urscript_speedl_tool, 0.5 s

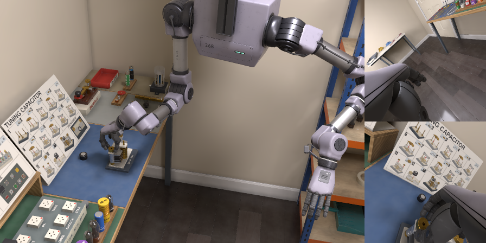R -250 1054 1363, 0 100 0, -90 0 44, 26, tips 15 26 125, 22 67 125, 5 66 124, -12 42 56, -27 39 51. L 487 1031 1057, 0 100 0, 43 0 90, 96, tips 15 12 123, 26 -105 124, 5 -106 125, -16 -106 122, -40 -102 103. Base. Camera 1158, 2 56 83, 100 -4 0

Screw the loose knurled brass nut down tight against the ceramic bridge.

speedl(in_tool([0.000, -0.002, 0.000, 0.00, 0.00, -2.02]), a=5) # right
rq_move(179) # right
set_thumb([0.000, -0.002, 0.000]) # right
set_index([0.000, 0.000, 0.000]) # right
set_middle([0.000, 0.003, 0.001]) # right
set_ring([0.000, -0.004, 0.011]) # right
set_little([0.000, -0.002, 0.009]) # right
speedl(in_tool([0.000, 0.000, 0.000, 0.00, 0.00, 0.00]), a=5) # left
rq_move(0) # left
set_thumb([0.000, 0.000, 0.000]) # left
set_index([0.000, 0.000, 0.000]) # left
set_middle([0.000, 0.000, 0.000]) # left
set_ring([0.000, 0.000, 0.000]) # left
set_little([0.000, 0.000, 0.000]) # left
set_base([0.000, 0.000, 0.000])
